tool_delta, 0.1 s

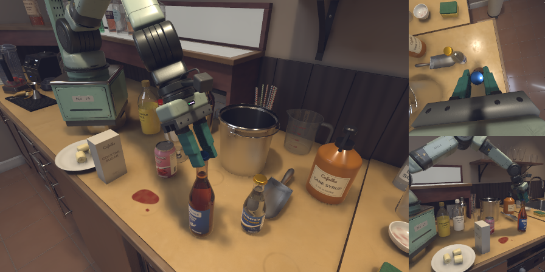R 3 262 351, 38 86 -32, -64 -1 -77, 30. Camera 488, 1 52 85, 100 -2 0

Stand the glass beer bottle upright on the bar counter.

R499499501500499500520
